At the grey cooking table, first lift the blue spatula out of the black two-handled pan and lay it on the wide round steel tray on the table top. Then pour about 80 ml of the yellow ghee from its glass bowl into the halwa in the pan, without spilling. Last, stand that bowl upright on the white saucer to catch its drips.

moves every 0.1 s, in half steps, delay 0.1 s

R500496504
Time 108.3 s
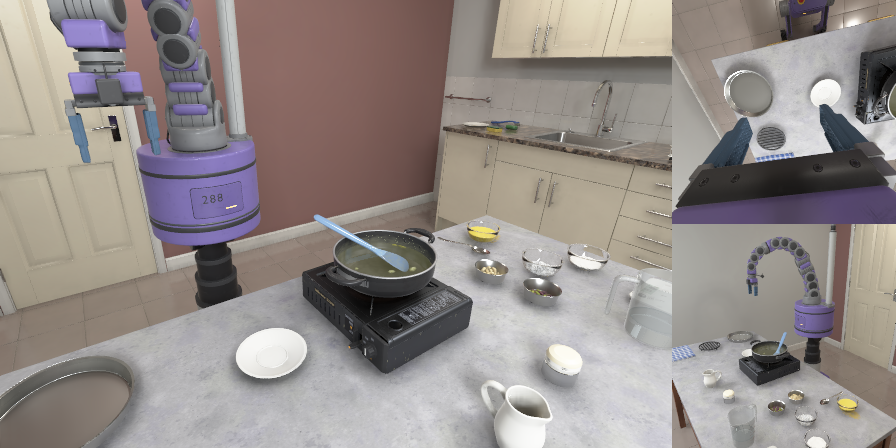C523 R412539411499600500584500555094e405441459

B500504500
R500498502 B498515500
B497530500
B495544500
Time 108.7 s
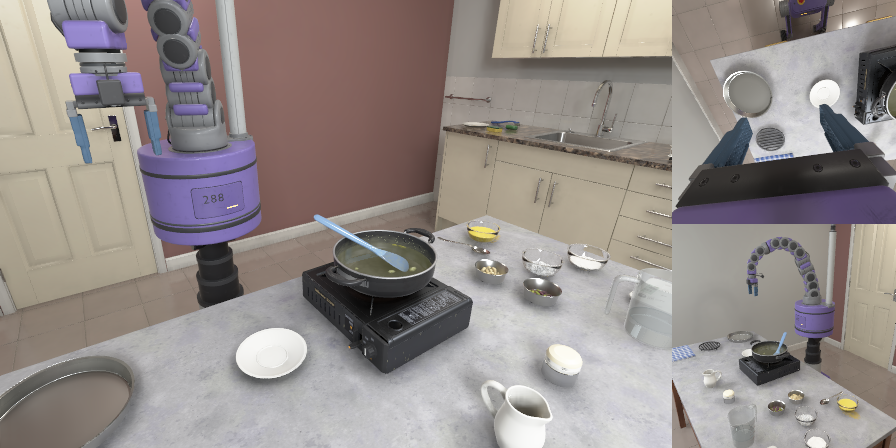C523 R414540414500600501584499555094e411441463

B494554500
B494559500
B494559500
B494555500
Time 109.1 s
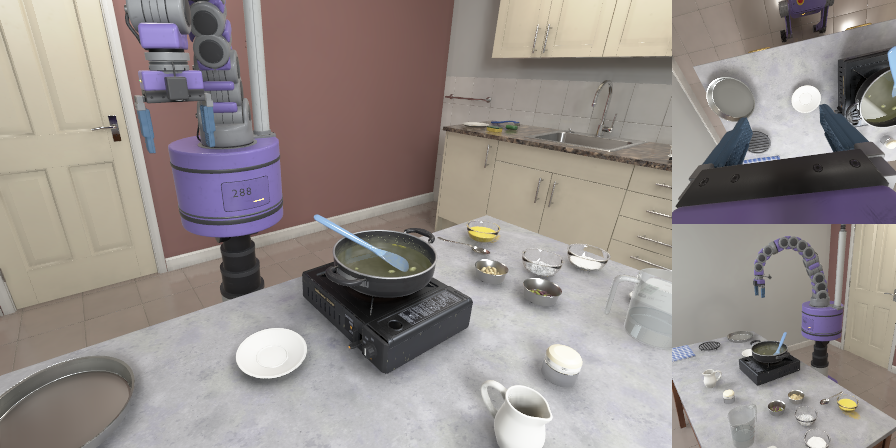C523 R437539431499600500584501555094e431440480

B495546500
B496536500
B497522500
hold
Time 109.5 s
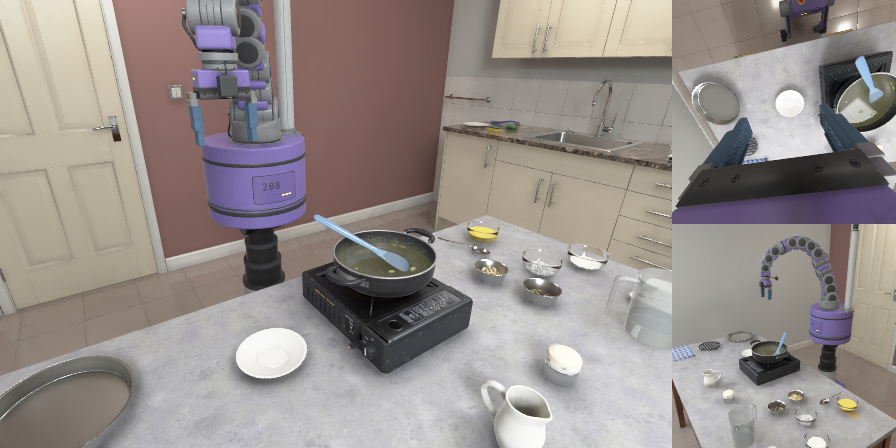C523 R450539442499600500584501555094e441441488

hold
hold
hold
hold
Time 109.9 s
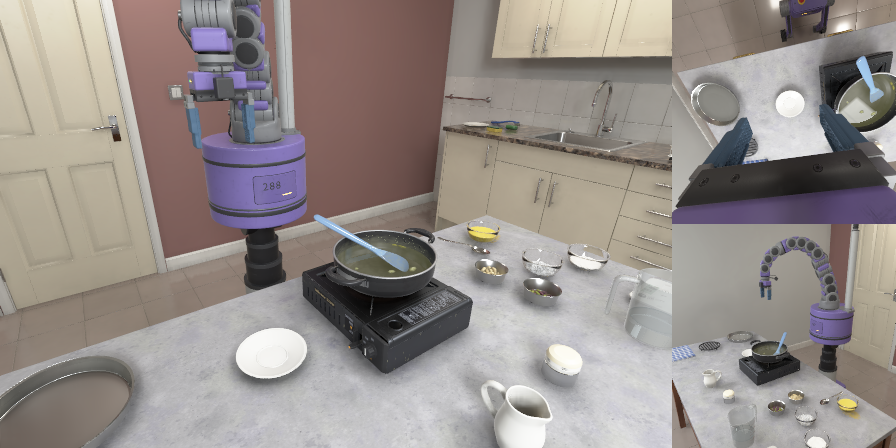C523 R447539440500600501584500555094e440441488

hold
hold
hold
hold
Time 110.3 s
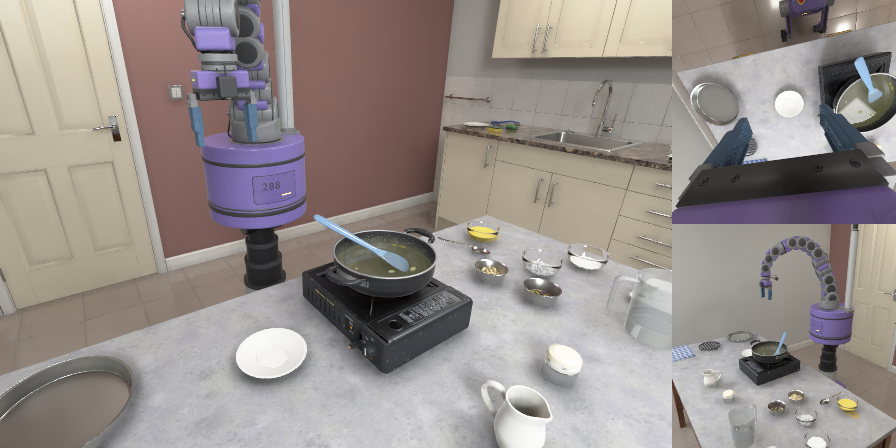C523 R448539441499600500584500555094e442441489

hold
R509504511500496500461
R521514519500492500500
R538526530500486500500
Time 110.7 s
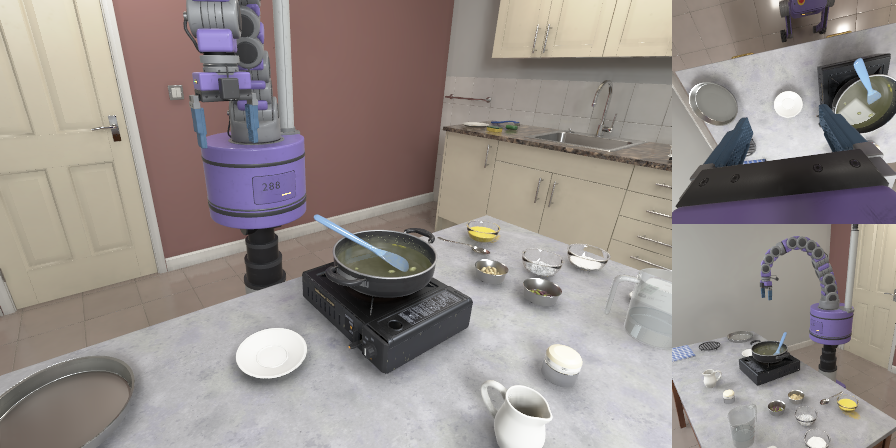C523 R450541443499600500582500557083e443441489

R554536539500478500500
R565546550500474500500
R571552554500472498500
R575552557500470498500
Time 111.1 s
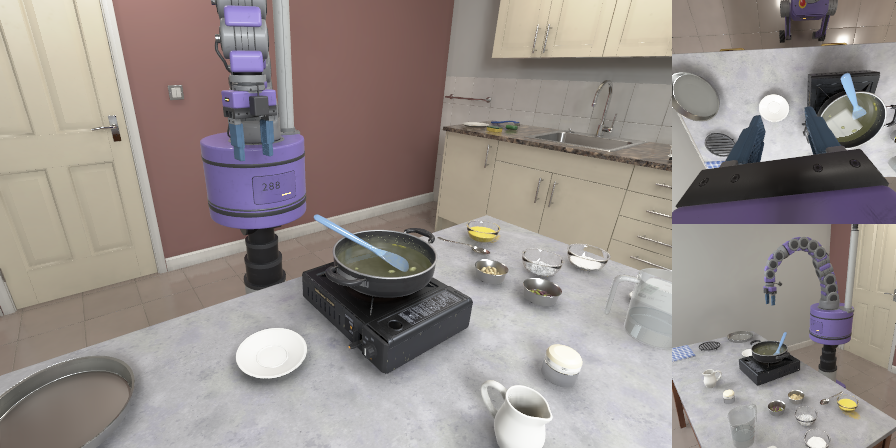C523 R463551452499600500571500571055e452445492

R575554559500470498500
R573554555498470498500
R571558556500470500500
R569562552500470500500
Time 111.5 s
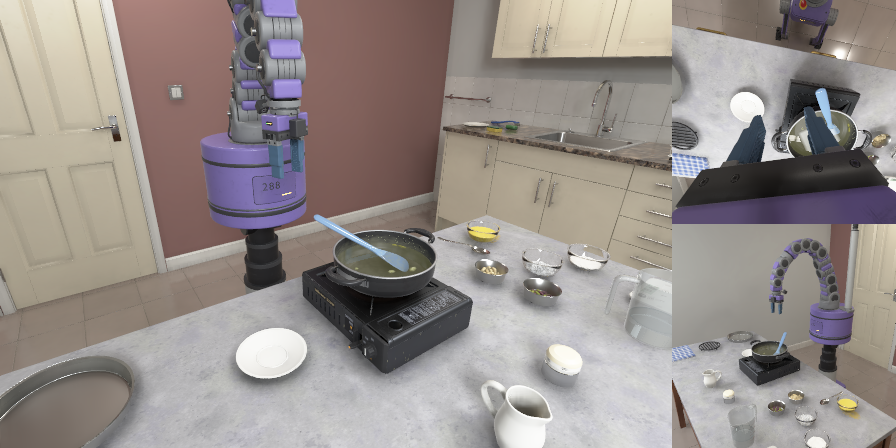C523 R478564464499600500553501585055e464451494

R565564550500470498500
R553562543500474496500
R542558535500478498500
R529542520498484498500
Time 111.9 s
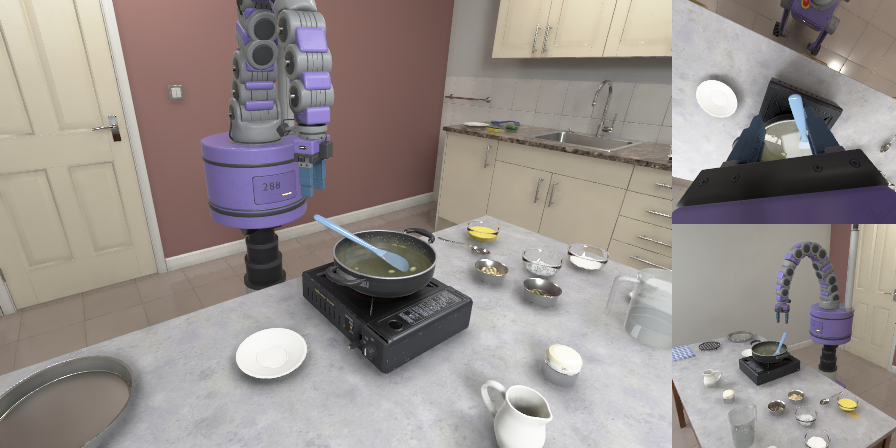C523 R490578473499600500535500594055e476460493

R515526511498490498500
R506510506500494498500
R500502504
hold
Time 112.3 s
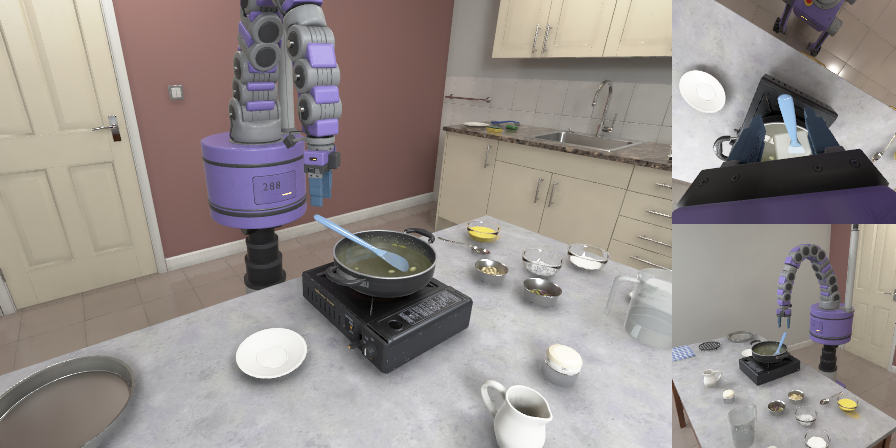C523 R493582475500600500530500595055e479463493

hold
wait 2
R498496502
R496494502
hold
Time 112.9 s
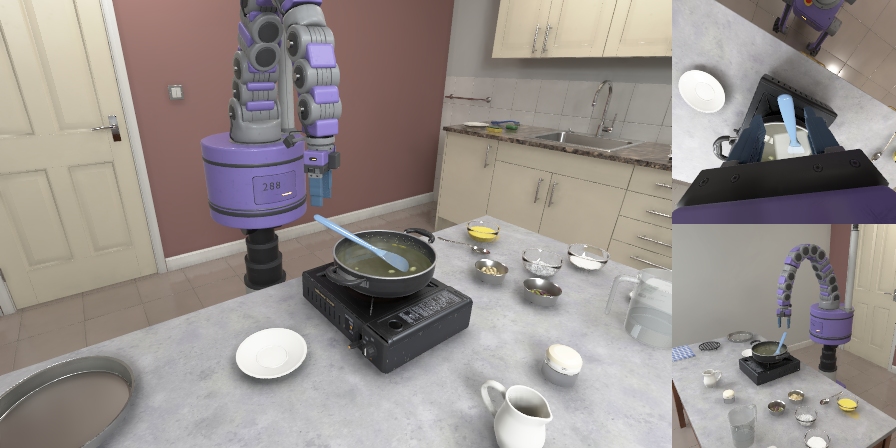C523 R492581475500600500530500595055e478463493

hold
hold
R502510502500500500485
R506526502
R510542503
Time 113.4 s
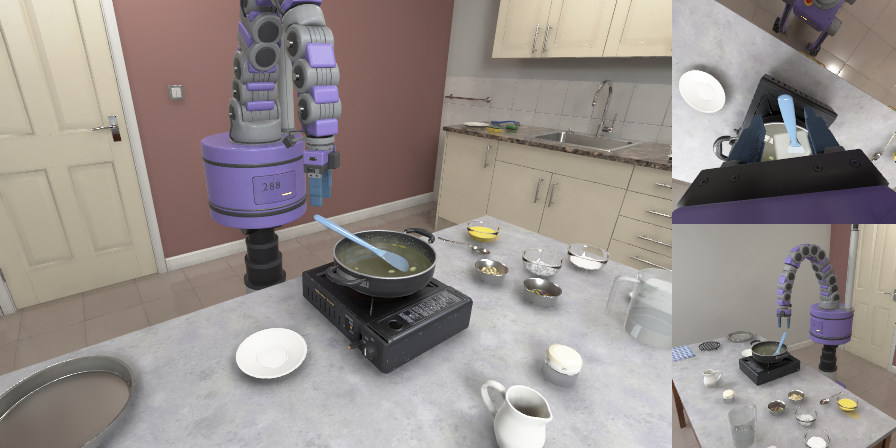C523 R493583475500600500530500595050e480465491

R510552501
R508550500
R504542500498500500500
R500530502
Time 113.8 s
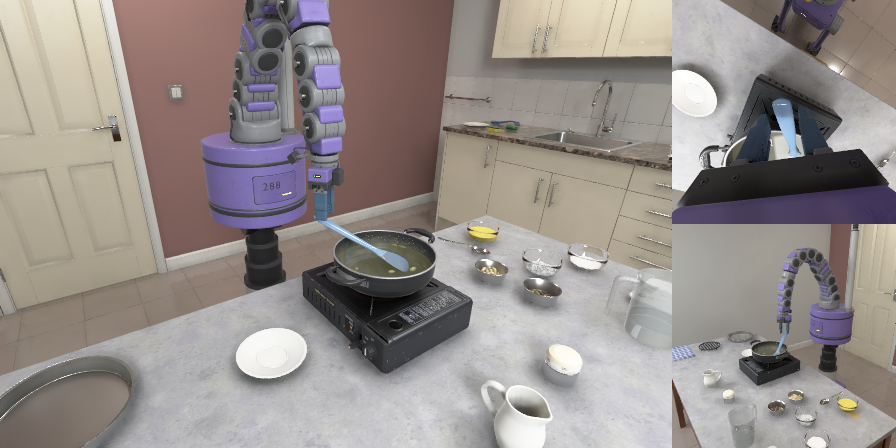C523 R495594475500600501530500595040e485474488

R498522502
hold
R500502500
R498498502500500500460
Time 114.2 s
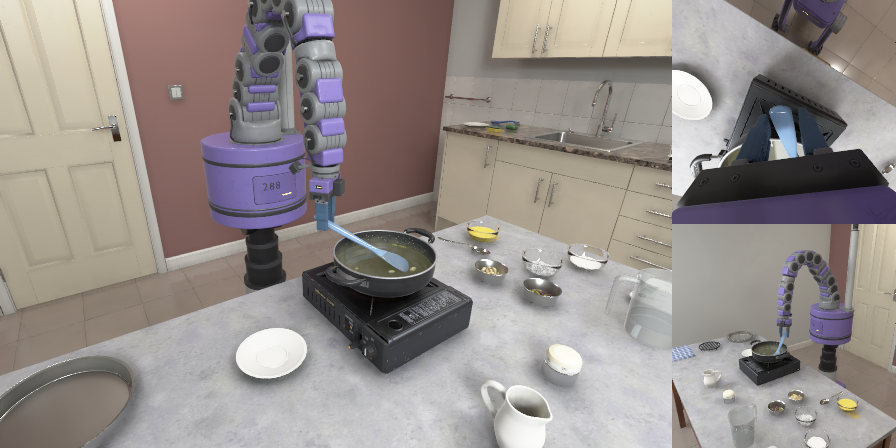C523 R495598475500600500530500595040e486477487

R498498502
hold
hold
hold
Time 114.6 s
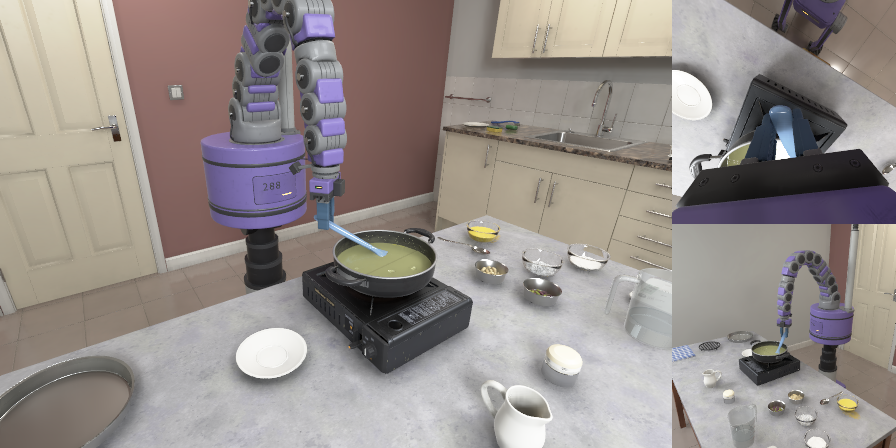C523 R495598475499600500530500595024e486477486

hold
hold
hold
hold
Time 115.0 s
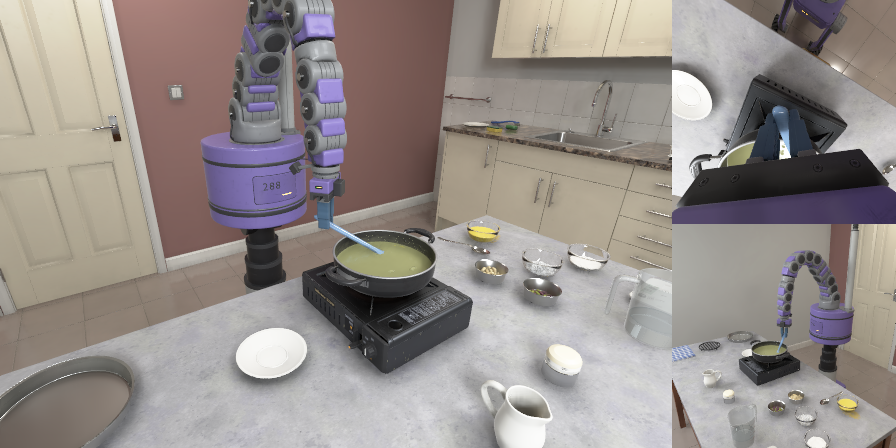C523 R495598475499600500530500595017e486477487

hold
R498482502
R498466500
R494448498
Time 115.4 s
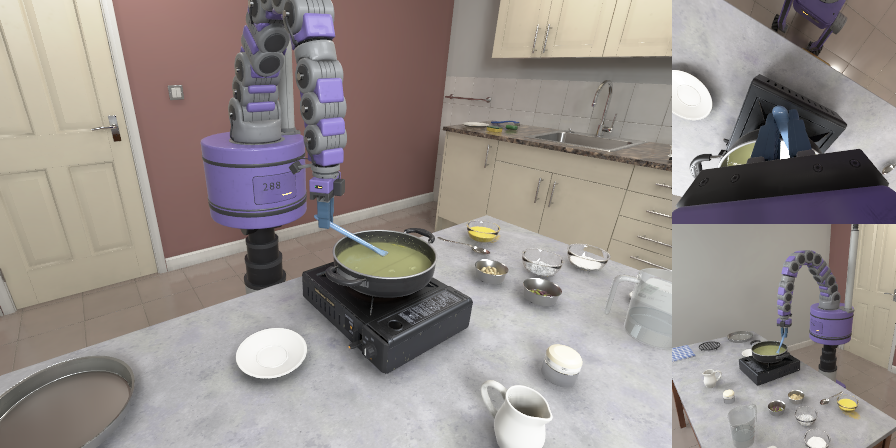C523 R495596475499600500530500595016e485474488

R490438495
R483428491500500500500
R475424486500500502500
R469424484502500506500
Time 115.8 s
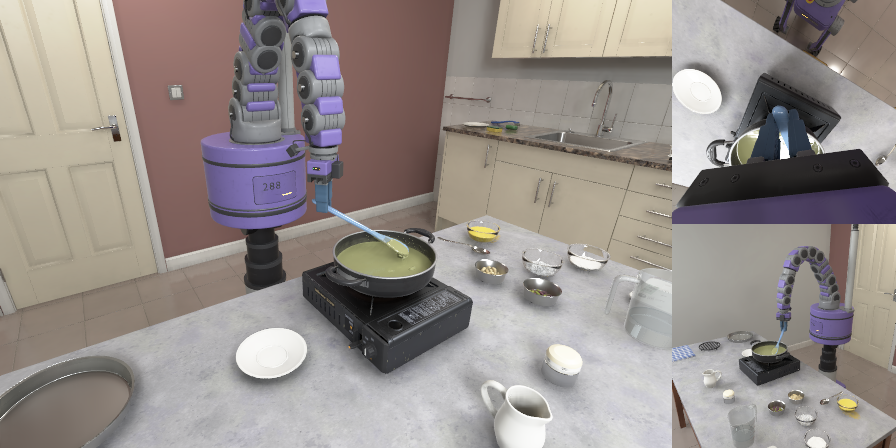C523 R493583473499600500530500595016e479463492

R467430480502500506500
R471446484502500504500
R479464489502500504500
R488482497
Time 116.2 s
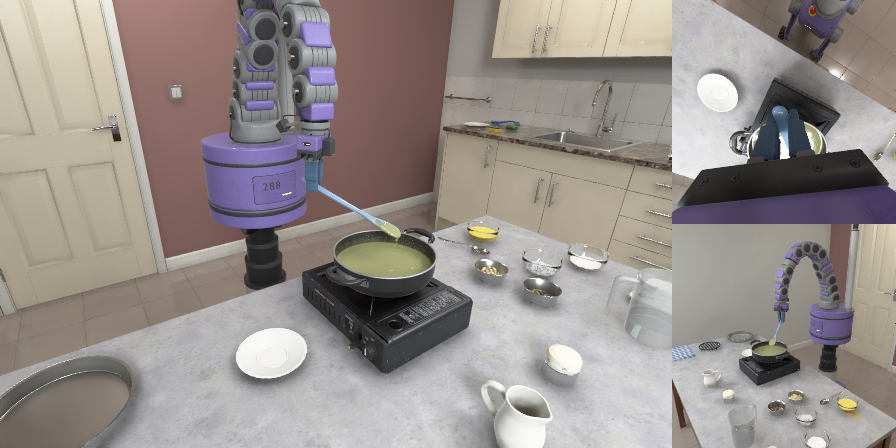C523 R487571470496600501530500595016e474455494

R496492498
hold
hold
hold
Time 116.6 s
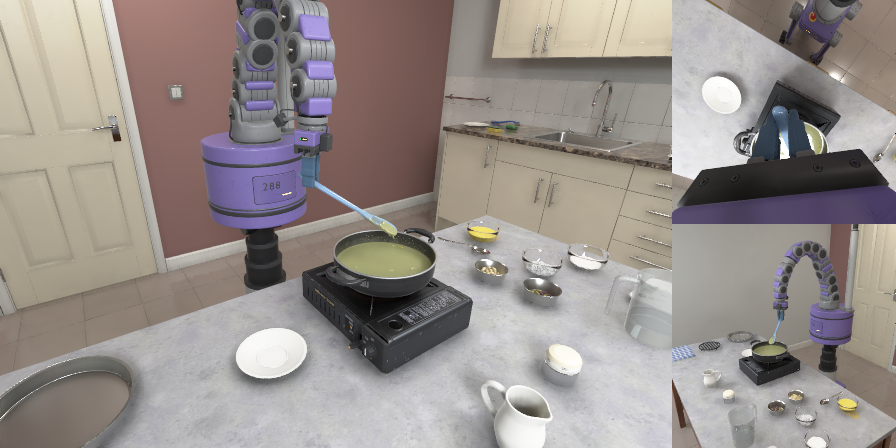C523 R486569469494600502530500595016e474455494

hold
hold
R498496502e500502504
Re498504508
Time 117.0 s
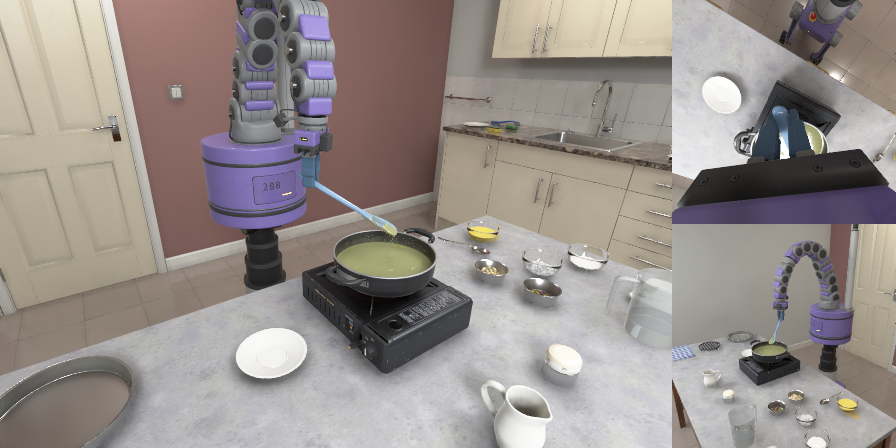C523 R486569469494600501530500595016e474455495

Re493508510
R500494502e491508509
Re491510511
R498496502e493512512
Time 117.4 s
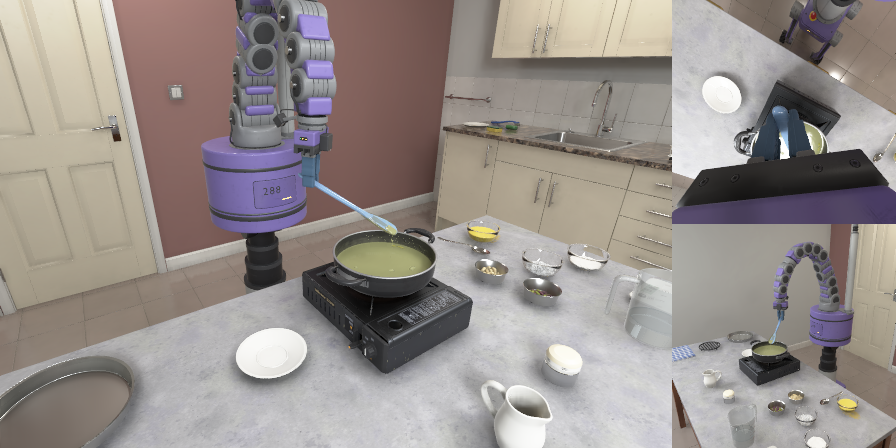C523 R487569469494600501530500595016e472456497

R498498500500500498500e491514511
Re491516513
R498496502e489518515
Re489518515
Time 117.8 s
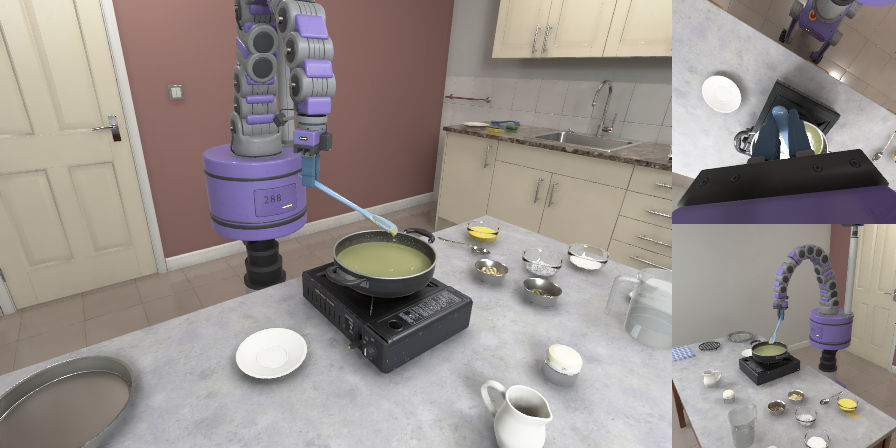C523 R486569469495600501530500595016e470460501

Re491518513
Re491520511
Re491522511
Re491522513
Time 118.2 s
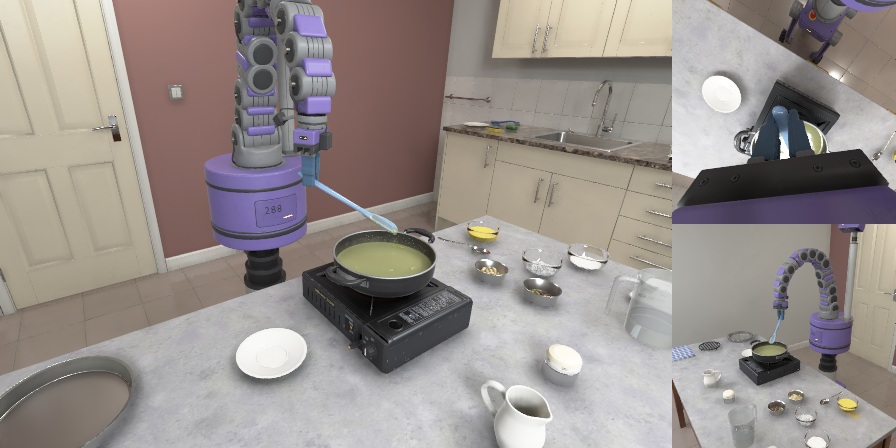C523 R486569469495600501530500595016e467463504

Re493522514
Re493522512
Re491522511
R496498502e491522511
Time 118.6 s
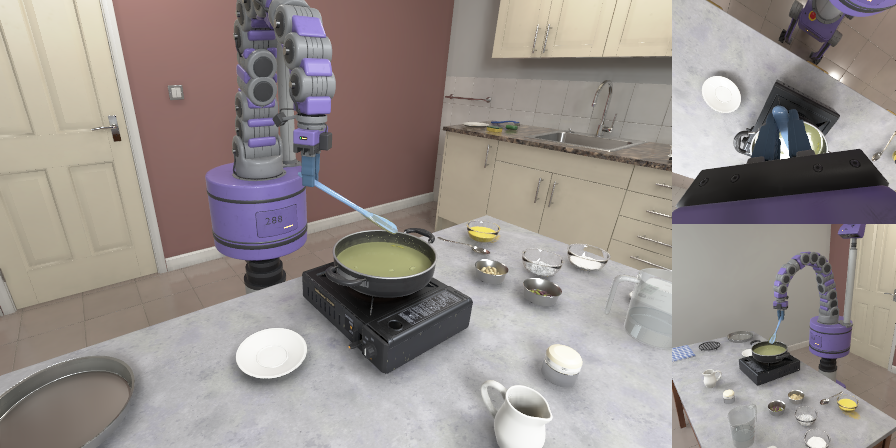C523 R487569469495600501530500595016e466468507

Re493522510
R498498502e496520508
Re498516504
Re498512502
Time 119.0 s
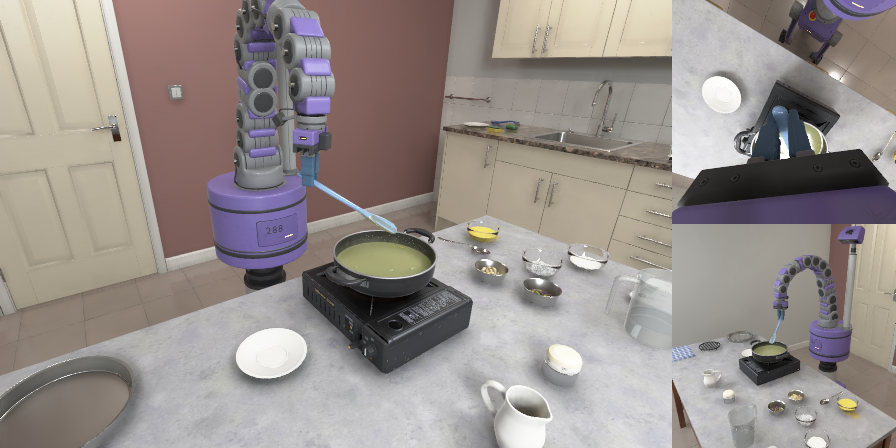C523 R486569469495600501530500595016e464472510

hold
Re500508500
hold
hold
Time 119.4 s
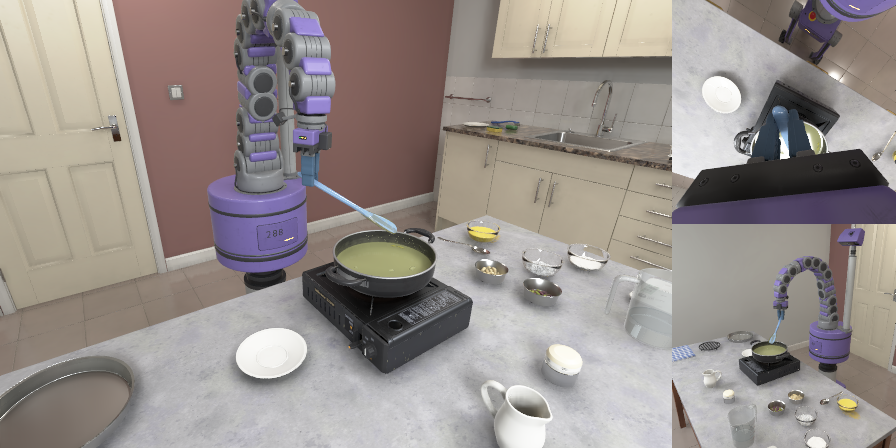C523 R486569469495600502530500595016e464473510

hold
hold
hold
hold
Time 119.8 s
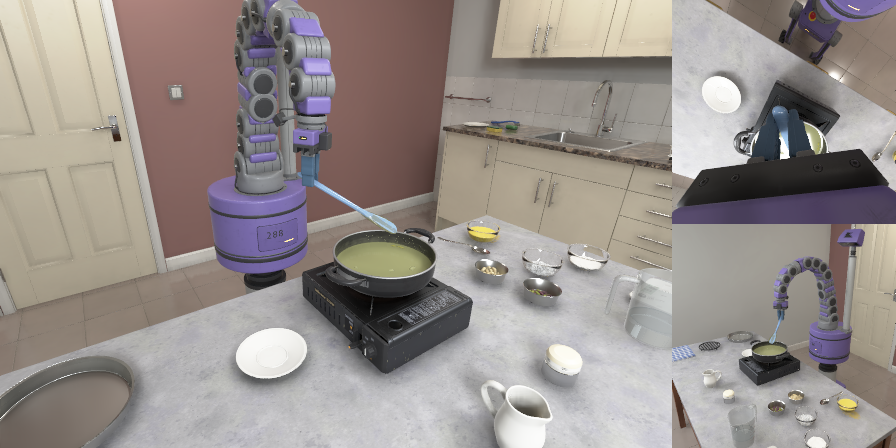C523 R486569469495600502530500595016e464473510

hold
hold
R486500493498504496500
R471500484495508490500
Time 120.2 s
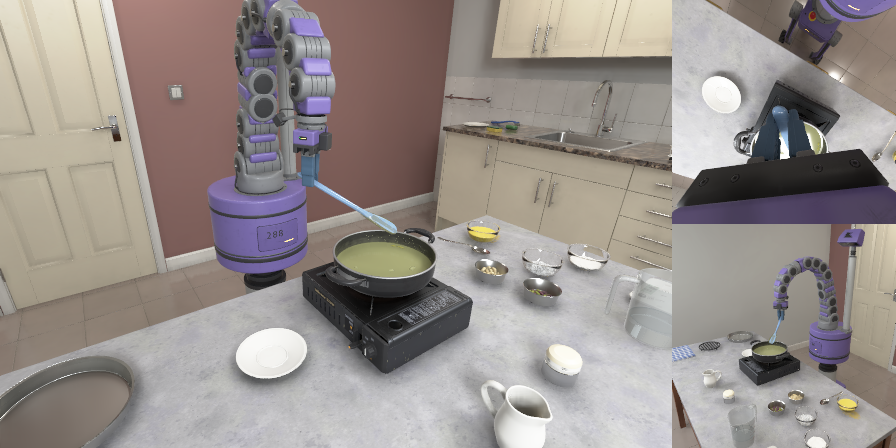C523 R486569469495600501530500595016e463473510

R450500471493516484500
R432502462491522479500
R423506451489528479500
R417508451489530483500
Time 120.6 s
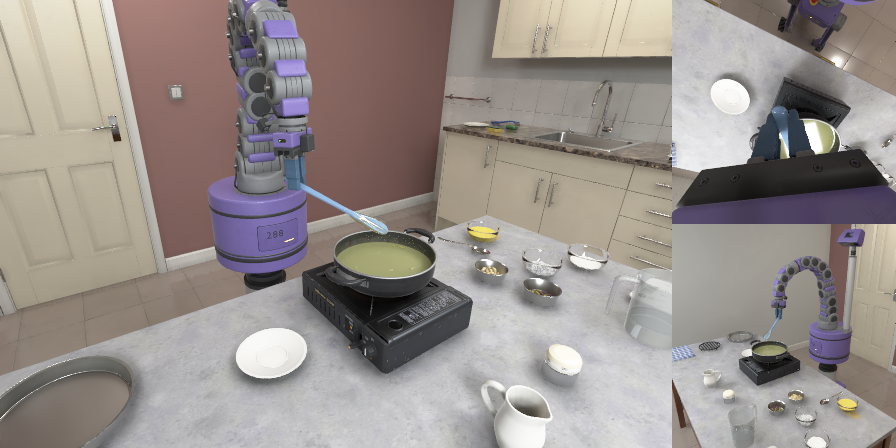C523 R475570462508600496543500590016e446474508

R415512451491534487500
R415514453491536489500
R419516455493536492500
R423516455494538496500
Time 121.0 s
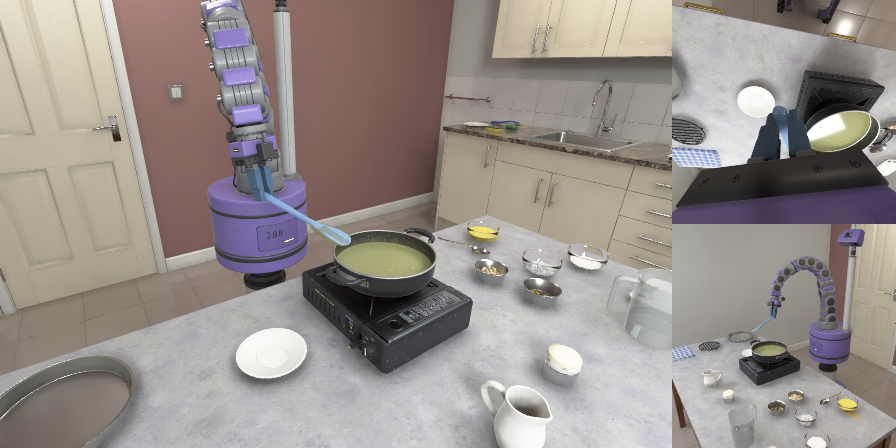C523 R458574451515598487564500577016e431477504

R423520455496540498500
R423520457496538500500
R423522457494538500500
R423524457494538500500
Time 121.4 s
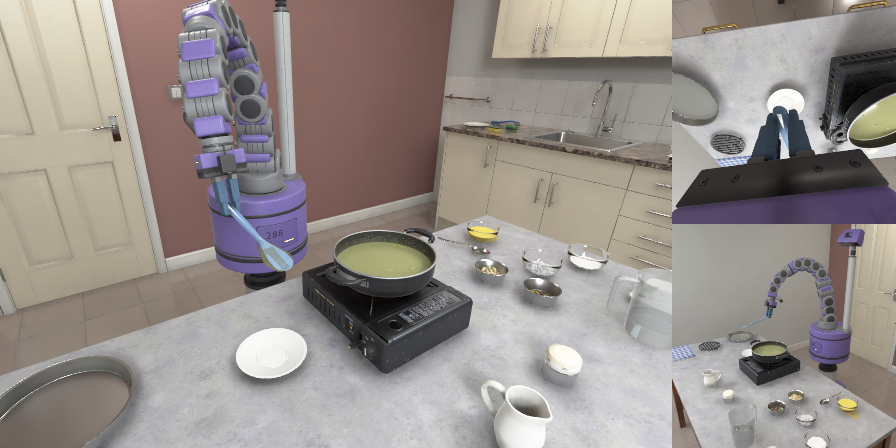C523 R441579441513597481583500556016e424481499

R420528459496538500500
R417532457498540500500
R415540455498538500500
R413546455496536500500
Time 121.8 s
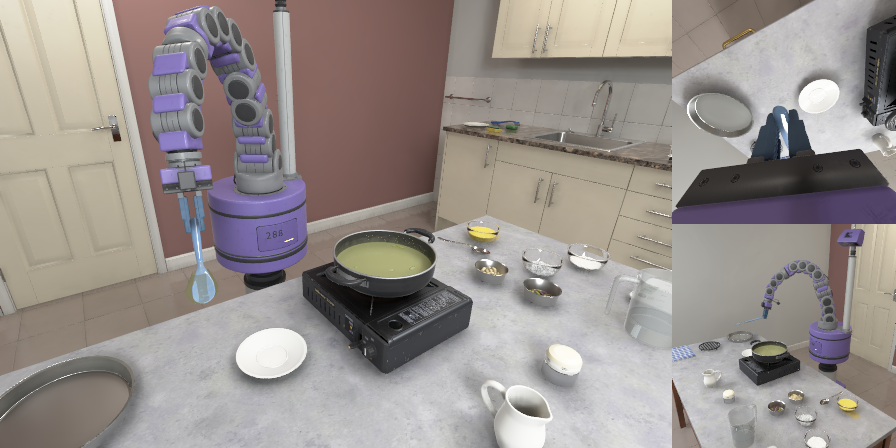C523 R424586431508597476595500530016e417487490

R415554455496534500500
R417558457498532500500
R422566461500528502500
R426568461498524502500
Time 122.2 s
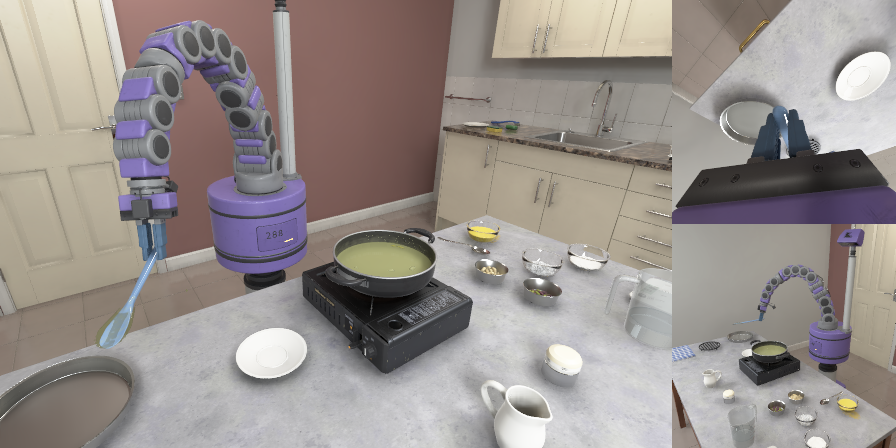C523 R406599421503597475600499506016e409498479

R428572463498520502500
R432576466500518502500
R442578470500516502500
R451578475500514502500
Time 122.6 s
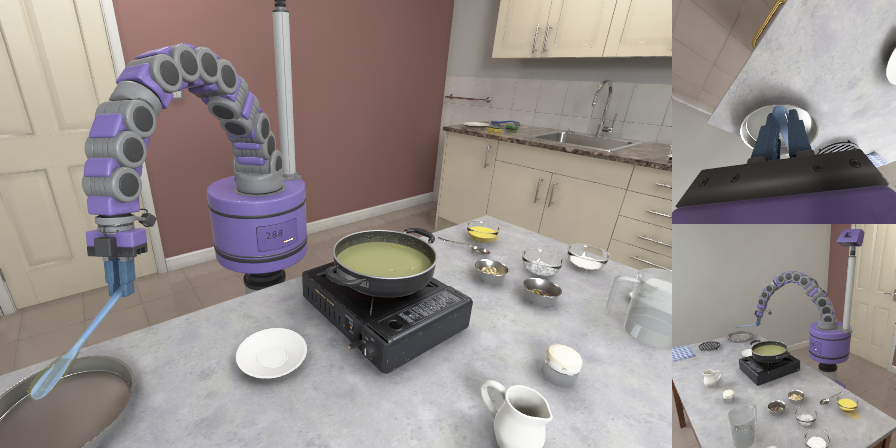C523 R390615413499597476600499491016e400514469

R469572486
R486568493498504502500
R498558498
R502548500
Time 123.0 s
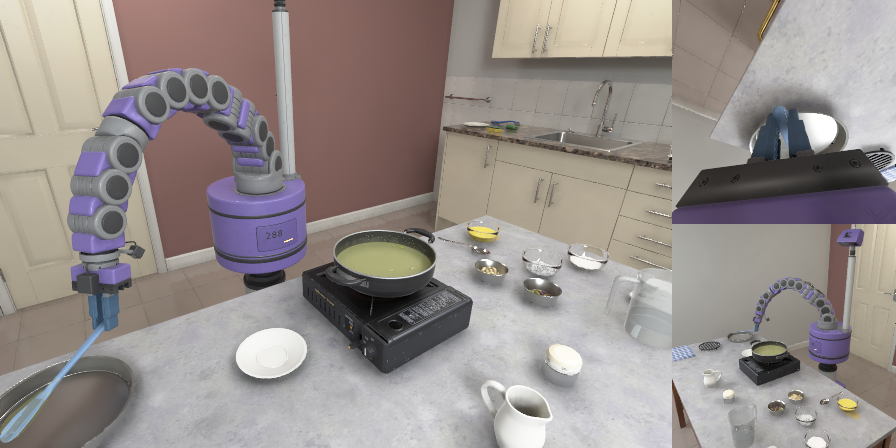C523 R384631409497597476599499485016e397526463

R504534502
R504522504
hold
hold
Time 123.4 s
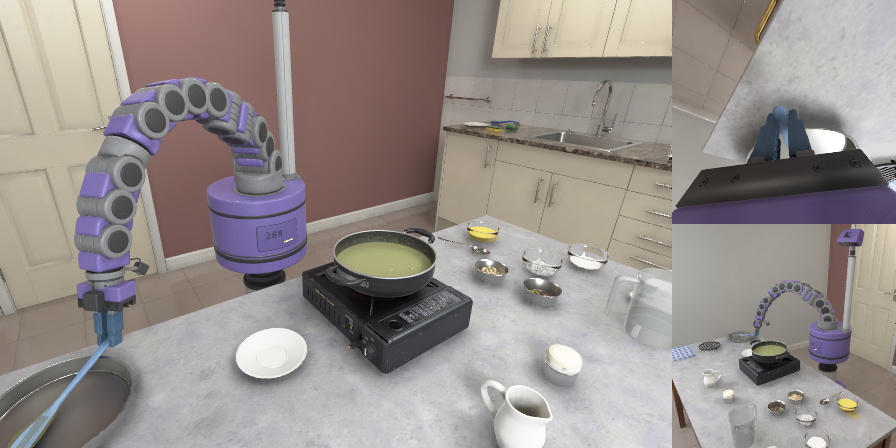C523 R385639409497597475599500486016e397531462

R500496500
hold
hold
hold
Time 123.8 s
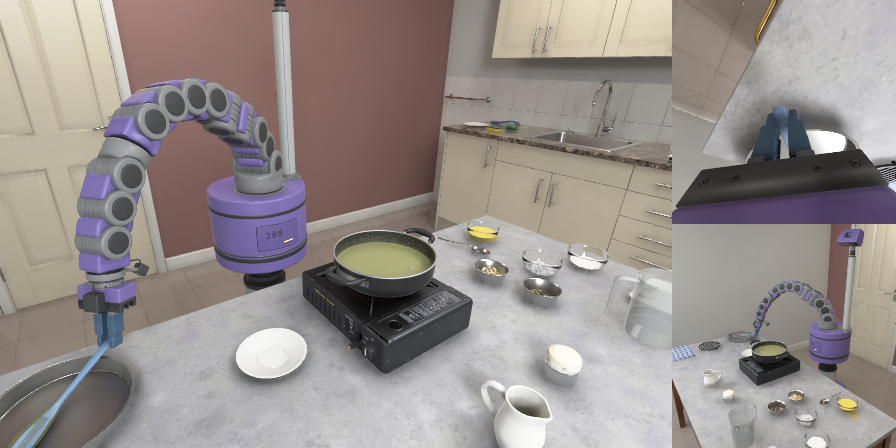C523 R385639409497597476599500486016e397531462

R502496504
R504496504
hold
hold
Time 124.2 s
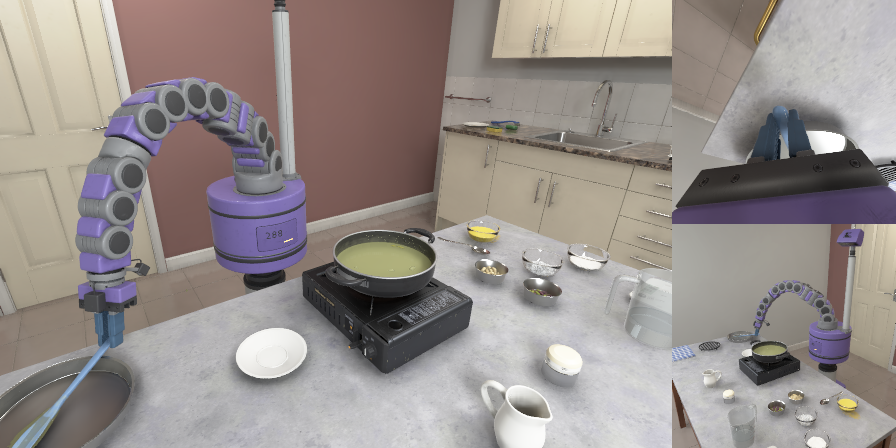C523 R385639410497597476599500486016e397531462

hold
hold
R500496502500500500520
hold
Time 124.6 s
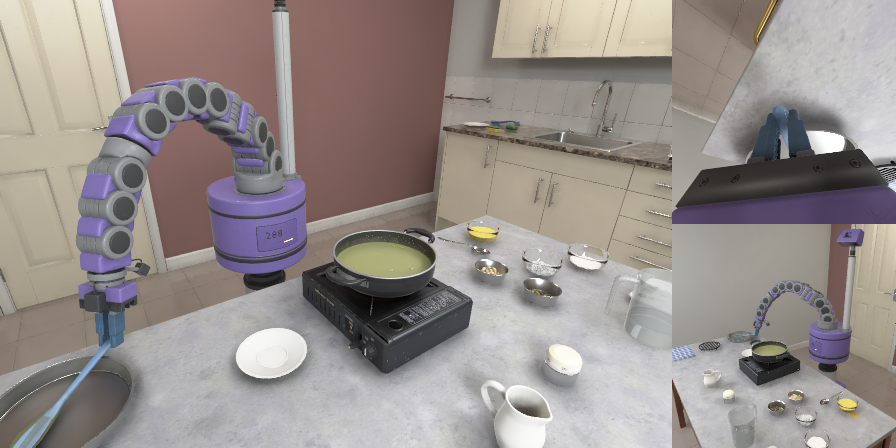C523 R385639410497597476599500486016e397531462

hold
R502496502
hold
R502486504
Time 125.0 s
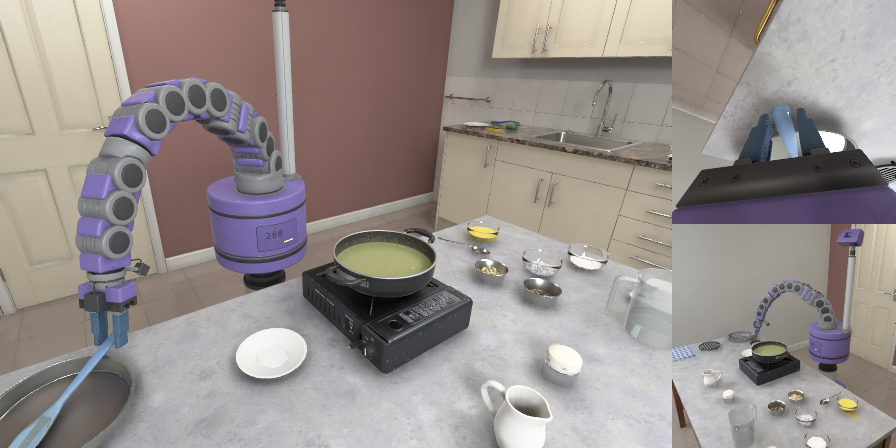C523 R385639410497597476599500486036e397531462

R502472506
R502456508
R501446510
R501452510
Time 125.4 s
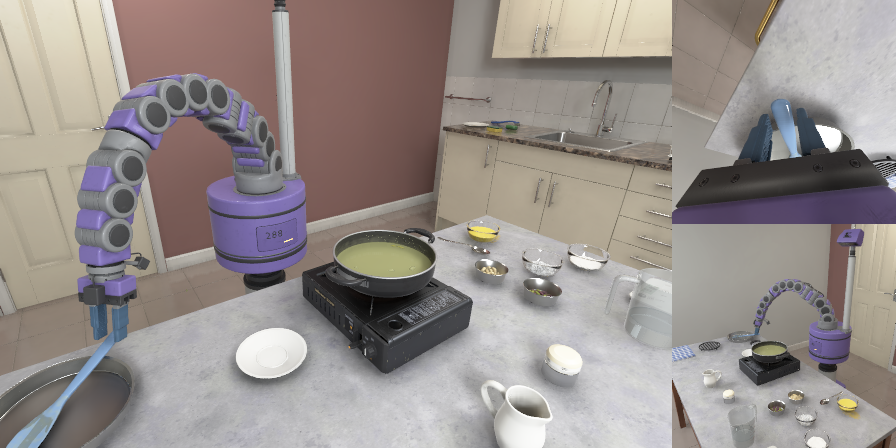C523 R385632410497597475599500486036e398524464

R502464506
R502480502
hold
hold
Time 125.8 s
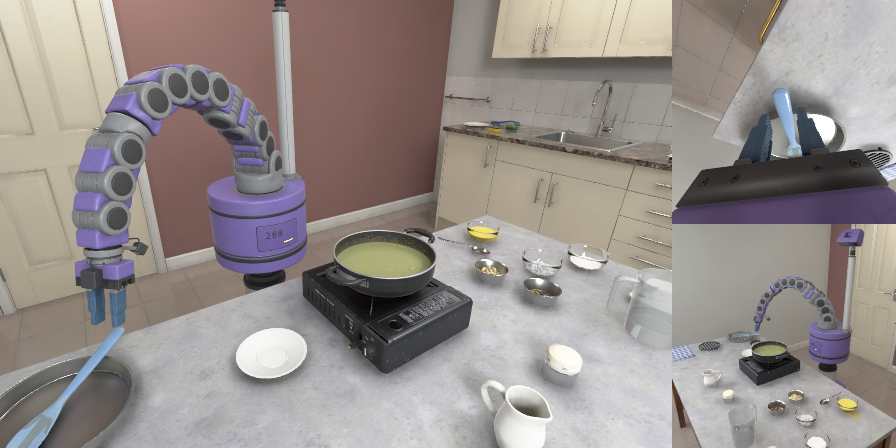C523 R385626411497597476599500486036e398521466

R500496502
R502494504
R509490509
R523482515
